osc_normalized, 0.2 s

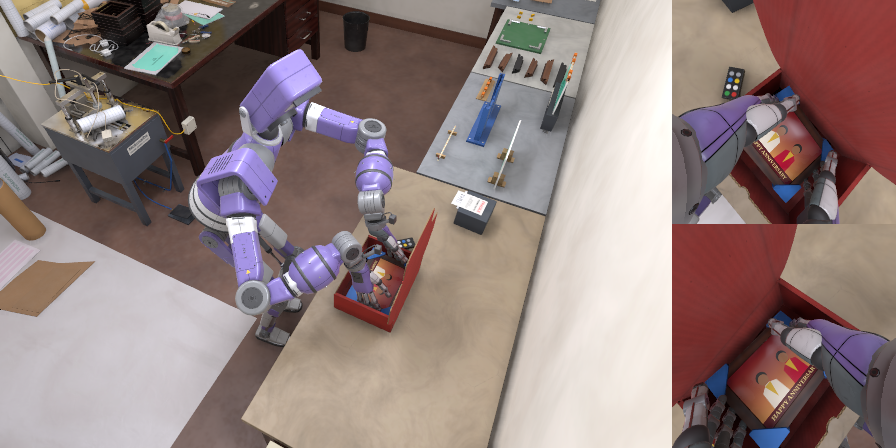R 490 -217 75, 35 64 -69, 13 -76 -64, 40, tips 68 88 86, 33 137 103, 5 149 107, -22 139 103. L 499 -191 112, 1 -72 -69, -49 -61 62, 42, tips 68 -88 87, 33 -137 103, 5 -153 103, -22 -144 97. Base. Camera 540 -988 1269, -15 62 -77, 97 24 1

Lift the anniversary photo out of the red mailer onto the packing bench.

[0.001, -0.002, 0.040, 0.000, 0.000, 0.000, 0.47, 0.000, 0.000, 0.000, 0.000, 0.000, 0.000, 0.000, -0.007, 0.006, 0.000, 0.000, 0.000, 0.001, 0.005, 0.020, 0.000, 0.000, 0.000, 0.45, 0.000, 0.000, 0.000, 0.000, 0.000, 0.000, 0.002, 0.016, 0.011, -0.001, 0.012, 0.019, 0.000, 0.000, 0.000]
